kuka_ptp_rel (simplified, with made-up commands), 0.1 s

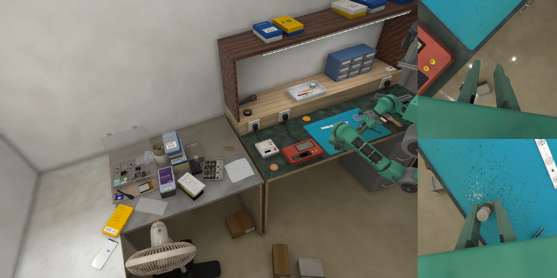R joints -23 -31 16 136 148 121 120, 305 -63 48, 30 30 -91, 71 -70 0, 25. L joints 8 -52 66 106 130 164 27, 301 190 96, 5 -37 -93, -99 -14 0, 26. Torso joints 207. Base. Camera -28 1292 1252, 60 -40 -69, -66 -73 -14

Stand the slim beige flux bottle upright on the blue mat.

R: GRIP(41.5)
